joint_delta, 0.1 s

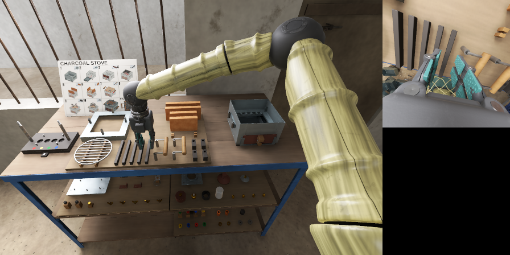R joints 113 14 60 97 -68 -65 77, 718 89 74, 0 0 -100, -10 -100 0, 34. Torso joints 579. Base. Head -9 39. Camera 135 -13 618, 76 -12 -64, -15 -99 0

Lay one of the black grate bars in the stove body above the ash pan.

R499500499500499502498500 E501500
